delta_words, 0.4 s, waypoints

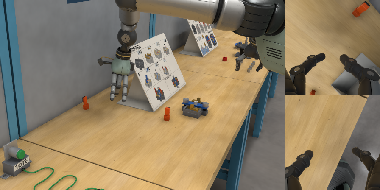R 536 474 1575, -1 92 38, 100 0 2, 82, tips 0 -51 145, 23 101 131, 0 49 147, -23 103 129. L -95 504 1295, -19 98 3, -16 -6 99, 29, tips 0 24 145, 23 -102 129, 0 -23 147, -23 -103 129. Base. Camera 619, 1 37 93, 100 -4 0

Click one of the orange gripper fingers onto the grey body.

R down 1 near 1 tipaway 0 open 1t500500500i500502498m500500500r500500500 L left 104 down 12 away 47 tipnear 6 cw 27 tipleft 15 open 1t500500500i500500500m500500500r500500500 B500500500
